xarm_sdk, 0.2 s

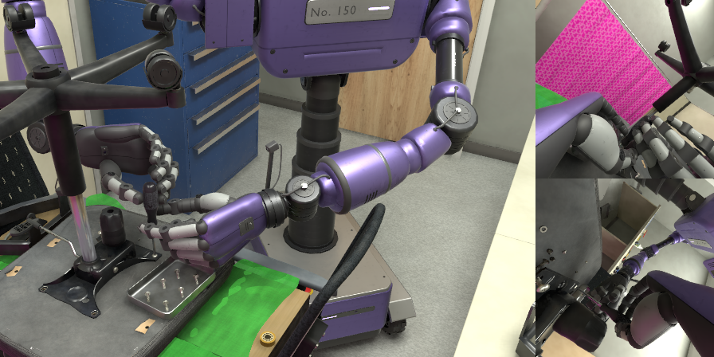R 538 -624 901, 99 16 -4, -16 99 -1, 24, tips 25 61 216, 37 111 220, 7 111 220, -22 104 212, -48 108 191. L 554 -612 846, -52 -84 -14, -85 53 0, 23, tips 26 -47 217, 26 -117 219, 11 -76 129, -17 -71 114, -37 -67 102. Camera 1647 -705 1605, -81 26 -52, 29 96 2
right.set_servo_cartesian([537.6, -624.3, 900.7, -162.5, 87.6, -153.4])
right.set_gripper_position(123)
right.move_thumb(24.7, 60.5, 215.7)
right.move_index(36.6, 110.8, 220.0)
right.move_middle(7.2, 111.1, 219.9)
right.move_ring(-21.9, 104.5, 212.4)
right.move_little(-48.4, 108.0, 190.8)
left.set_servo_cartesian([553.6, -611.9, 845.7, -179.1, -81.7, -122.8])
left.set_gripper_position(118)
left.move_thumb(26.2, -47.1, 217.3)
left.move_index(26.4, -117.4, 219.3)
left.move_middle(11.5, -75.8, 128.7)
left.move_ring(-17.4, -70.6, 114.2)
left.move_little(-37.1, -67.4, 102.4)

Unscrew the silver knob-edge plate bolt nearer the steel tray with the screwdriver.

right.set_servo_cartesian([537.0, -624.1, 897.0, -169.8, 87.3, -160.3])
right.set_gripper_position(47)
right.move_thumb(34.7, 84.3, 207.9)
right.move_index(35.5, 93.5, 214.9)
right.move_middle(7.6, 101.0, 215.8)
left.set_servo_cartesian([553.6, -612.4, 845.2, -179.2, -81.8, -122.8])
left.set_gripper_position(114)
left.move_thumb(25.9, -47.2, 217.3)
left.move_index(26.8, -116.9, 219.5)
left.move_middle(11.3, -76.4, 129.7)
left.move_ring(-17.2, -70.4, 115.0)
left.move_little(-37.1, -68.4, 104.4)
